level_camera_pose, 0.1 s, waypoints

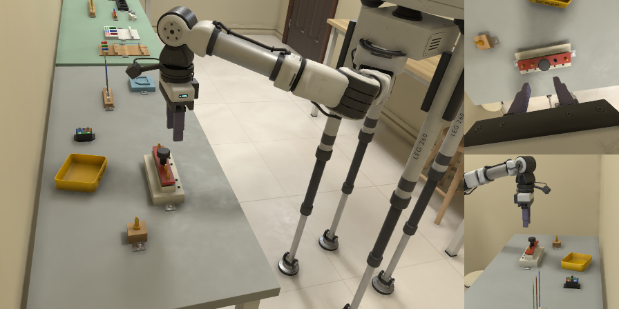R -78 439 759, 1 100 0, -36 0 93, 46. Camera 590, 6 54 84, 99 -11 0
R481610440501600500464500593046

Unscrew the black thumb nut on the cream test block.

R480612440501600500468500595042
